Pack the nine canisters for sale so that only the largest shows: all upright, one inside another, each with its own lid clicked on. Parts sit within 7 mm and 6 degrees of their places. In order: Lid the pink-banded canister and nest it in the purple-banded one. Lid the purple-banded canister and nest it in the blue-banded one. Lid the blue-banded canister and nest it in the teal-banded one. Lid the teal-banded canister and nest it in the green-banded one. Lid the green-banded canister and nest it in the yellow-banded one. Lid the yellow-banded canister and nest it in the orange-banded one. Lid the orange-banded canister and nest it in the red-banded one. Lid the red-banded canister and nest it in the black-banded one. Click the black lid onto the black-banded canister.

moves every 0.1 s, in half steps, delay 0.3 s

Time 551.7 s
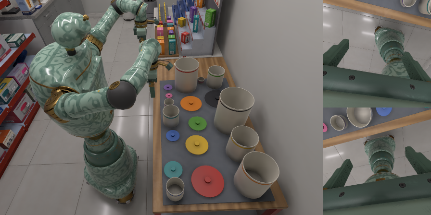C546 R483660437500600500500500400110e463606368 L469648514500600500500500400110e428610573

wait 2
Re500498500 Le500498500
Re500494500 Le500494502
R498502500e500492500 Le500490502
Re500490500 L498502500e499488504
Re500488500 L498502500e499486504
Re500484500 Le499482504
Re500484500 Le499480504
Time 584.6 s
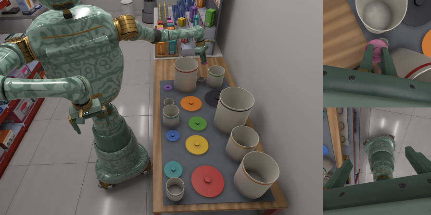C546 R423660378500600500408500462110e352592370 L568703554528594481443500418017e482648552

L497500470 B486507500
L495498470 B487507500
L495498470 B486507500
L497500469 B486507500
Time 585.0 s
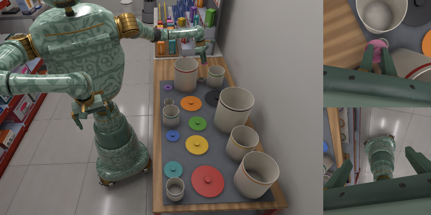C546 R423660384500600500408500462110e352592376 L568703555528594482443501418017e481650557

L497498469e497510493 B486507500
L497498469 B485508500
L496500466 B485508500
L496500466 B485508500
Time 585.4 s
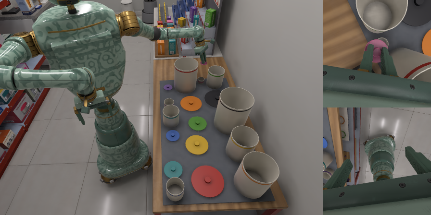C546 R424660391500600500408500462110e353592383 L568703555528594481443500418017e481651564

L498500467 B485508500
L496498464 B484508500
L496498466 B484508500
L496498466 B484508500
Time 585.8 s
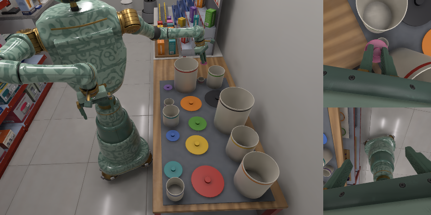C546 R425660398500600499408500462110e353592390 L568703555528594481443500418017e481652570

L496500466 B484508500
L496500462 B484508500
L496500464500500500500 B484508500
L496498464 B483509500
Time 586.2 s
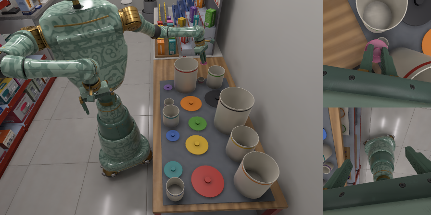C546 R425660405500600499408500462110e354592397 L568703555528594481443500418017e482653576

L496498466 B484509500
L498498465e507508489 B484509500
L498498465 B484508500
L496498462 B483508499
